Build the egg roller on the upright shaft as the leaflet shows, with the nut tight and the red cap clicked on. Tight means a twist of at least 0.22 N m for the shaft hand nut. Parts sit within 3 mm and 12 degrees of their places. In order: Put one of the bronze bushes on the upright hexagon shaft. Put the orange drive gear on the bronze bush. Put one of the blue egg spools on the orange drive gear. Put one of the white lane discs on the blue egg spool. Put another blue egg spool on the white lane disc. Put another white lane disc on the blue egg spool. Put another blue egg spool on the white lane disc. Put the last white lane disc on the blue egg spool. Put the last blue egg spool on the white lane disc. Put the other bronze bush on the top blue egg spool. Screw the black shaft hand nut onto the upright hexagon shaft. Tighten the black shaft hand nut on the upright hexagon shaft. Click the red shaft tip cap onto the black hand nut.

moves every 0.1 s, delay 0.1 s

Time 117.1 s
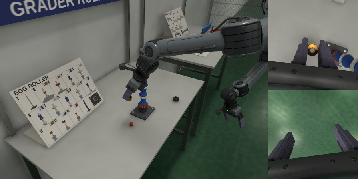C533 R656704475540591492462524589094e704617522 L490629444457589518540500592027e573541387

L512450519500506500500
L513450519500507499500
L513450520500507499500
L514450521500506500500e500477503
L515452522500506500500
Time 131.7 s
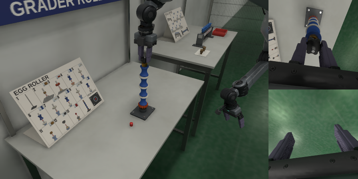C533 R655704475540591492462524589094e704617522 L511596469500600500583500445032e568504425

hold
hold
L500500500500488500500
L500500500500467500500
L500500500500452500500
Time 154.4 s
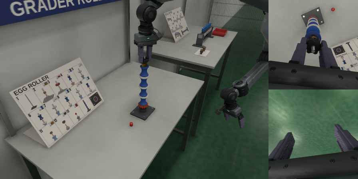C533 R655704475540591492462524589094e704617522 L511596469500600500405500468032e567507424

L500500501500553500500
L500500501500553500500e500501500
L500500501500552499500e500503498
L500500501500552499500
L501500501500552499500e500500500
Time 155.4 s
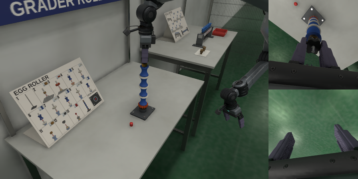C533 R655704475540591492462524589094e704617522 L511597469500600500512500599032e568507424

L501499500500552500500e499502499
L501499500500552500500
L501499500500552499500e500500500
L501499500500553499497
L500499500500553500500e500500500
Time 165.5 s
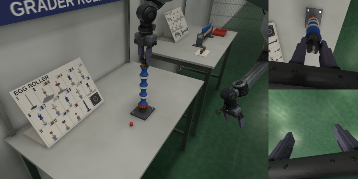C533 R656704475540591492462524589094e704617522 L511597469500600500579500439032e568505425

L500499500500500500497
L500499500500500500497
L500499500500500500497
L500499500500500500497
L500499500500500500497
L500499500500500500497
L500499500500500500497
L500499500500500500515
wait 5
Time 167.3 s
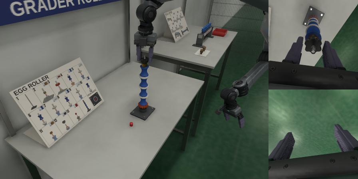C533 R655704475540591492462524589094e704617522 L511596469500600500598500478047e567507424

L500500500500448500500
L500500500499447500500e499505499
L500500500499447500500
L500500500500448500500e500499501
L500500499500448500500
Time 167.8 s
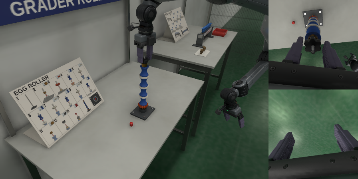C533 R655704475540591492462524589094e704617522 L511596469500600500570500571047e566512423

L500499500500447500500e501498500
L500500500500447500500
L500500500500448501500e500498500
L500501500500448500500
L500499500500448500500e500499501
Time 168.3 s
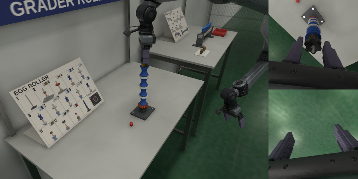C533 R656704475540591492462524589094e704617523 L511596469500600500478500597047e566511422

L500500500500447500500e501497501
L500500500500447500500e500499500
L501501500500448500500e499501500
L500500500500448500500e500500500
L500500500500447500500e501498500
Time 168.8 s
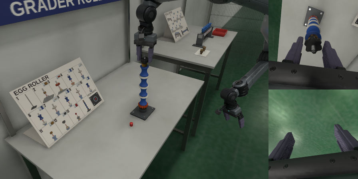C533 R655704475540591492462524589094e704617522 L511596469500600500406500533047e566511422

L500500500500447500500
L500500500500448500500e500500500
L500500500500448500500e500499501
L500499500500448500500e500498502
L500500500500447500500
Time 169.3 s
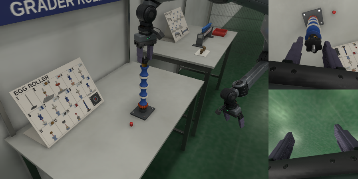C533 R655704475540591492462524589094e704617522 L511596469500600500421500438047e566511422

L500500500500447500500e500501500
L500501499500451500500
L500499500500470500500
L501500500500490500500
L500500500
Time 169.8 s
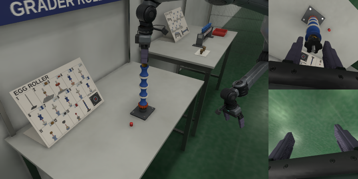C533 R655704475540591492462524589094e704617522 L511596469500600500487500401047e566512422

L500500500500500500497
L500500500500500500497
hold
L500500500500500500497
L500500500500500500497
hold
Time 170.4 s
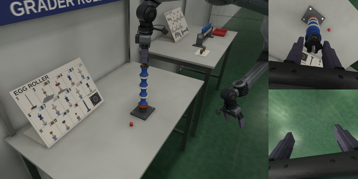C533 R655704475540591492462524589094e704617523 L511596469500600500487500401044e566512422

L500500500500500500497
hold
L500500500500500500497
hold
L500500500500500500497
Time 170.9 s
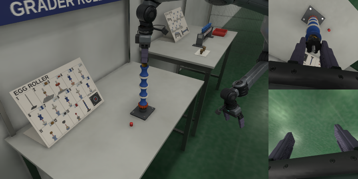C533 R655704475540591492462524589094e704617522 L511596469500600500487500401035e566512422

hold
L500500501500500500497
hold
L500500500500504500497
L500500500500521499497
L500500501500540499497e503490504
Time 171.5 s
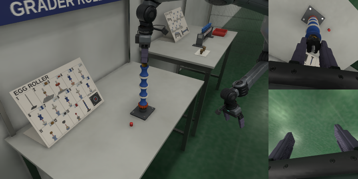C533 R655704475540591492462524589094e704617522 L511596469500600500485500401032e566512422

L500500501500548500500
L500500501500550500500
L500500501500550500497
L500500501500550500497
L500500501500550500497
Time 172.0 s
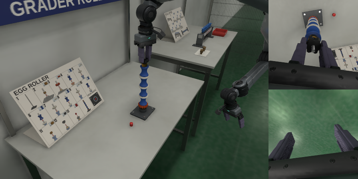C533 R655704475540591492462524589094e704617522 L511596469500600499415500447032e567508424

L500500501500550500497e501497501
L500500501500550499497
L500500501500549499500e500501500
L500500501500549500500
L500500501501550500500e500500498
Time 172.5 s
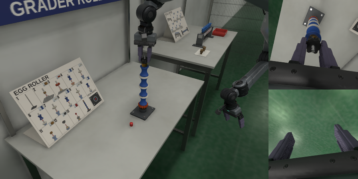C533 R655704475540591492462524589094e704617522 L511596469500600499408500539032e568506425

L500500501500550499500e500503498
L500500501500550499500
L500500501500550499500e500501499
L501500501500550500500
L501500501500549500500e500501499
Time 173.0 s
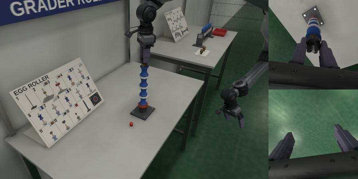C533 R656704475540591492462524589094e704617522 L511596469500600499478501598032e568506425

L501500501500546499500
L500499501500529499500e500501500
L500500500500512500497
hold
hold
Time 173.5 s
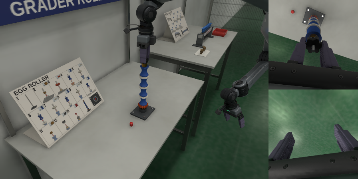C533 R656704475540591492462524589094e704617522 L511596469500600500539500592035e568506424

hold
L500500501
hold
hold
L500500501500501500517
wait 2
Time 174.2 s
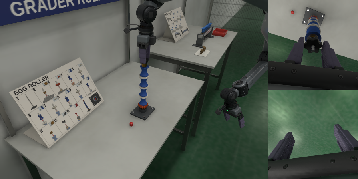C533 R655704475540591492462524589094e704617522 L511596469500600500540500592049e568506424

L500500499
L500492499
L500479500
L504474497501500501500
L513480491501500503500
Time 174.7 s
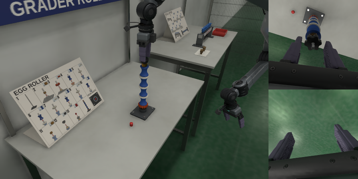C533 R656704475540591492462524589094e704617522 L511592469500600499540500592052e568504424

L522498484501499504500
L526520481502498505500
L528534481503498505497
L526538482503499506500e505524457
L520540482503498506497e504529463
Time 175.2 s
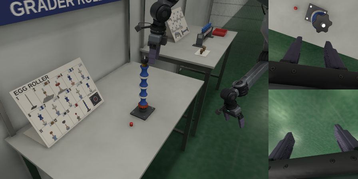C533 R655704475540591492462524589094e704617522 L523595461492600503538501592052e572504404

L512543481503498506500e504536466
L502545482503498507497e504541470
L493546482502498508500e503535480
L485545485502498507496
L477544487503499507500e500527494
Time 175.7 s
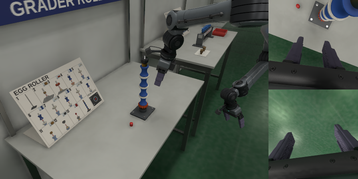C533 R656704475540591492462524589094e704617522 L527619451479597507535501594046e574523387

L472541488503499507500e500530495
L469539489503498506500e498525502
L467539490503498506500
L466538491502499507500
L466537492502499507500
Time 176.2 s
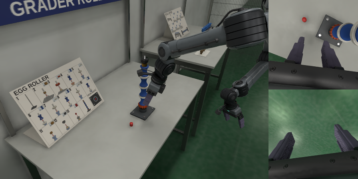C533 R655704475540591492462524589094e704617522 L512642445467594510531500595042e573537387

L467537492502499506500
L472531493502499505500
L479522495502499504500
L487513497501500503500
L494505499
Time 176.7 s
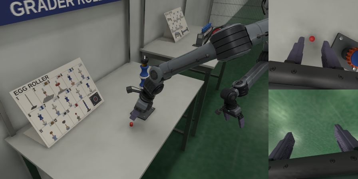C533 R655704475540591492462524589094e704617523 L497660440458590512529500596042e570549395

hold
hold
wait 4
L500501500
hold
hold
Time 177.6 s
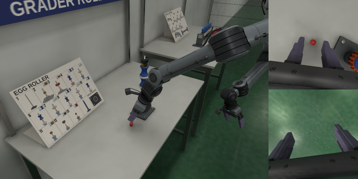C533 R655704475540591492462524589094e704617522 L495662440457589513529501596042e570550396

hold
L496509503
L492518505501500501500
L493521505
L495519503
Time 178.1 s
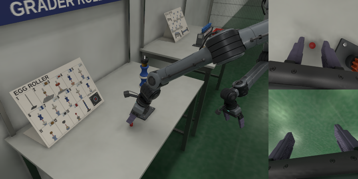C533 R655704475540591492462524589094e704617522 L493667441457589513529500596042e570553400

L496516502
L498513501
L500507500
L500502500
hold
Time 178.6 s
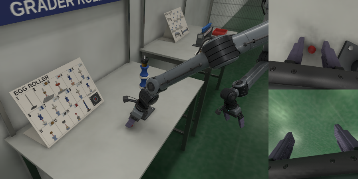C533 R656704475540591492462524589094e704617523 L492674442456589513529500596042e569560405

L500500500500500500460
L500500500500500500460
L500500500500500500460
hold
L500500500500500500462
hold
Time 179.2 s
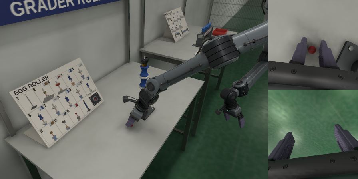C533 R655704475540591492462524589094e704617522 L492674442456589513529500596024e569560405

hold
hold
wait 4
L500485500
L501468501e498476485
L500455503500502500500e499467482
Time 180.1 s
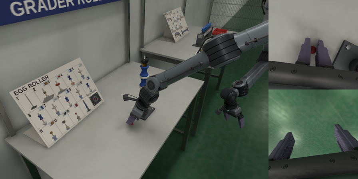C533 R656704475540591492462524589094e704617522 L492669442456589513529500596017e569558403

L502450505500505499500e501465481
L504448507500507499500
L505448509500508499500
L504448510500508500500
L504447509500507500500
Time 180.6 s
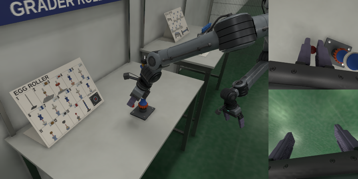C533 R655704475540591492462524589094e704617522 L494641446458589518539500592017e571540393

L505447509500507499500
L504447509500508499500
L504447509500508500500e506475493
L504448510500508500500
L505448510500508499500
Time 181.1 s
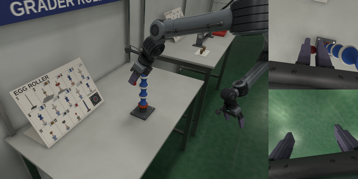C533 R655704475540591492462524589094e704617522 L496612451460589524552500585017e574527386

L506448511500508499500
L508449514500508500500
L511452519499509500500
L517466527499510500500e500481509
L521483534500509499500
